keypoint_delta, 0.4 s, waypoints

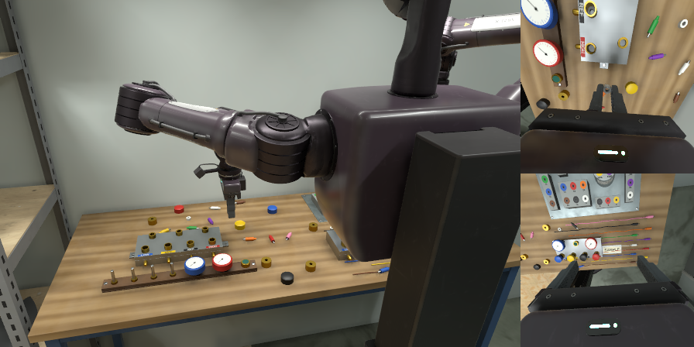R 492 329 1013, 0 100 0, 98 0 21, 110. L -84 563 929, 0 100 1, -21 0 98, 14. Base. Camera 673, 0 42 91, 100 -1 0

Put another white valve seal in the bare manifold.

R499500499501500501501500501 L446519448500501494498501504 B500500500
